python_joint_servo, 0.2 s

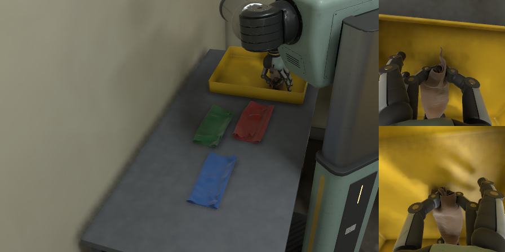R joints 88 31 -124 77 -54 6 -84, 582 -255 40, 1 1 -100, -74 -67 -1, 0, tips 0 -3 144, 23 77 145, 0 15 146, -23 87 142. L joints 80 -15 -116 65 -65 1 34, 468 -130 38, 0 0 -100, 74 68 0, 0, tips 0 7 142, 23 -78 145, 0 -10 143, -23 -78 145. Torso joints 824. Base. Camera -742 836 998, 72 -32 -61, -46 -89 -7
right.servo_j([1.536, 0.534, -2.172, 1.338, -0.948, 0.099, -1.463])
right.gripper.move(0.000)
right.move_thumb(0.000, -0.003, 0.144)
right.move_index(0.023, 0.077, 0.145)
right.move_middle(0.000, 0.015, 0.146)
right.move_ring(-0.023, 0.087, 0.142)
left.servo_j([1.401, -0.260, -2.025, 1.127, -1.126, 0.015, 0.602])
left.gripper.move(0.000)
left.move_thumb(0.000, 0.007, 0.142)
left.move_index(0.023, -0.078, 0.145)
left.move_middle(0.000, -0.010, 0.143)
left.move_ring(-0.023, -0.078, 0.145)
torso.move(0.824)
base.move(0.000, 0.000, 0.000)

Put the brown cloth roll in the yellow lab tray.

right.servo_j([1.514, 0.496, -2.171, 1.280, -0.940, 0.113, -1.471])
right.move_thumb(0.000, 0.025, 0.124)
right.move_index(0.023, 0.077, 0.146)
right.move_middle(0.000, -0.028, 0.117)
right.move_ring(-0.023, 0.089, 0.140)
left.servo_j([1.391, -0.252, -2.039, 1.102, -1.110, 0.022, 0.573])
left.move_thumb(0.000, -0.016, 0.128)
left.move_middle(0.000, 0.023, 0.122)
